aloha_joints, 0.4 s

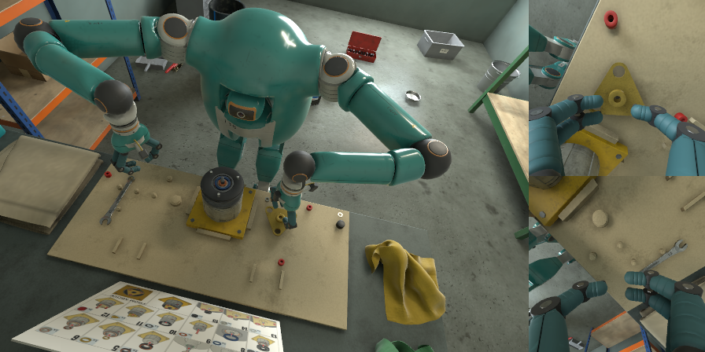R joints 87 81 -58 130 -84 90 -76, 381 -231 128, 0 0 -100, 83 -56 0, 21, tips 0 -20 129, 12 17 130, -12 18 130. L joints 87 71 -70 129 -95 84 110, 379 186 58, 0 0 -100, 85 53 0, 34, tips 0 26 130, 12 -25 130, -12 -25 130. Torso joints 430. Base. Camera 774 139 766, -59 -4 -81, -23 97 12
[1.521, 1.238, -1.219, 2.258, -1.662, 1.463, 1.925, 0.27, 0.000, 0.026, 0.130, 0.012, -0.025, 0.130, -0.012, -0.025, 0.130, 1.514, 1.412, -1.007, 2.269, -1.466, 1.577, -1.323, 0.17, 0.000, -0.020, 0.129, 0.012, 0.017, 0.130, -0.012, 0.018, 0.130, 0.430, 0.000, 0.000, 0.000]

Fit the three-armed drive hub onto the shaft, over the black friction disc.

[1.521, 1.237, -1.219, 2.257, -1.662, 1.464, 1.925, 0.27, 0.000, 0.026, 0.130, 0.012, -0.024, 0.130, -0.012, -0.025, 0.130, 1.380, 1.573, -1.005, 2.261, -1.503, 1.468, -1.503, 0.17, 0.000, -0.020, 0.129, 0.012, 0.019, 0.131, -0.012, 0.019, 0.131, 0.430, 0.000, 0.000, 0.000]
